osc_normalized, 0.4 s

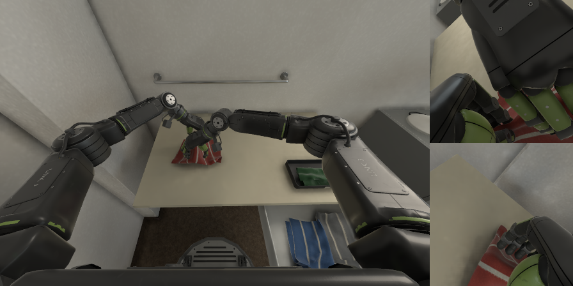R 472 80 852, 2 1 -100, 0 100 1, 57, tips 15 11 124, 21 83 125, 4 83 125, -13 83 122, -28 85 109. L 570 82 853, -1 -1 -100, 0 100 -1, 0, tips 14 -33 125, 22 -47 125, 2 -48 125, -13 -47 122, -28 -49 110. Base. Head 0 49. Camera 103 1 1359, 66 0 -75, 0 -100 0

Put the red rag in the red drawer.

[0.012, 0.012, -0.138, 0.000, 0.000, 0.000, -0.19, 0.000, 0.000, 0.000, 0.000, 0.000, 0.000, 0.000, 0.000, 0.000, 0.000, 0.000, 0.000, 0.000, 0.000, 0.000, 0.002, 0.016, 0.019, 0.000, 0.000, 0.000, 1.00, 0.000, 0.000, 0.000, 0.000, 0.000, 0.000, 0.000, 0.000, 0.000, 0.000, 0.000, 0.000, 0.000, 0.000, 0.000, 0.000, 0.000, 0.000, 0.000, 0.000]
